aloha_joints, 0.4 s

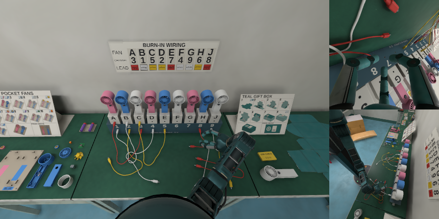R joints 45 30 77 19 -94 -107, 526 -227 82, 53 64 -55, 3 64 77, 29, tips 0 -23 152, 20 11 153, -19 11 152. Torso joints 660. Base. Head 0 46. Camera 111 0 757, 70 0 -72, 0 -100 0
[0.792, 0.532, 1.347, 0.339, -1.648, -1.871, 0.20, 0.000, -0.023, 0.152, 0.020, 0.011, 0.153, -0.019, 0.011, 0.152, 0.660, 0.000, 0.000, 0.000, 0.001, 0.798]

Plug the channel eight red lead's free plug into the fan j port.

[0.723, 0.504, 1.433, 0.312, -1.552, -2.276, 0.20, 0.000, -0.023, 0.152, 0.020, 0.012, 0.153, -0.020, 0.011, 0.152, 0.660, 0.000, 0.000, 0.000, 0.001, 0.799]
